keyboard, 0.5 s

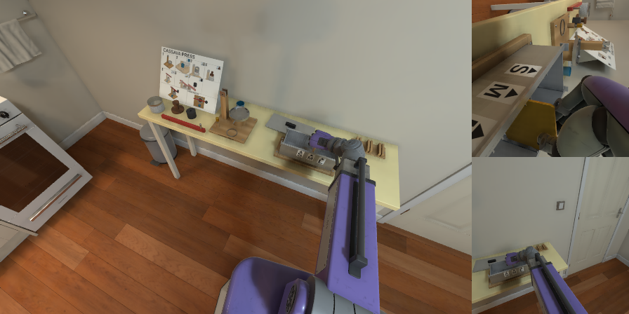R 379 700 613, 32 67 67, -91 3 41, 0, tips 15 41 122, 24 54 121, 6 54 123, -8 29 64, -17 31 56. Base. Head 16 53. Camera 817, 0 80 60, 100 0 0

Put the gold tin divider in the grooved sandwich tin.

> f25 thumb -1 -14 5 index 2 8 2 middle 1 9 4 little -1 0 -2
